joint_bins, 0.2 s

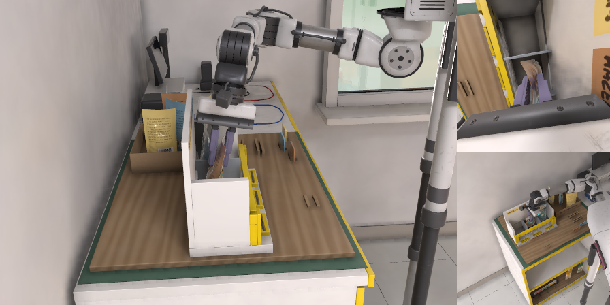R joints -4 100 -87 100 -89 80 -12, 563 469 131, 11 24 -96, 88 42 20, 16. Torso joints 627. Base. Camera 231 1289 527, 32 -86 -40, -94 -34 -3

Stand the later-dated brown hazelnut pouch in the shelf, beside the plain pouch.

128 128 128 128 128 128 128 59 128 128 128 128
